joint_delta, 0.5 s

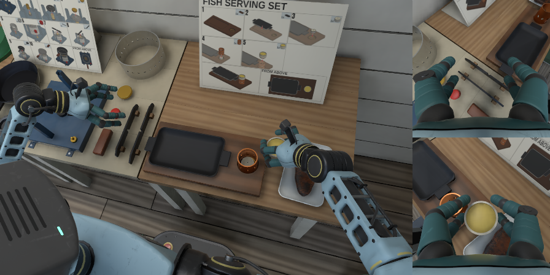R joints 13 105 -26 126 121 -31 54, 450 -267 122, 46 53 -71, 75 -66 0, 31, tips 19 -25 130, 19 22 129, -19 34 131, -19 -35 131. L joints 9 51 6 129 -99 79 -107, 454 206 164, 45 -59 -67, -80 -60 0, 84, tips 19 50 131, 19 -50 131, -19 -50 131, -19 51 131. Torso joints 602. Base. Camera 102 -285 872, 39 24 -89, 27 -95 -14

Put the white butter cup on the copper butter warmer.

R619568387598610498381499t500499501i500500500m500488498r500513498 L501500499500500500500500t500500500i500500500m500500500r500500500
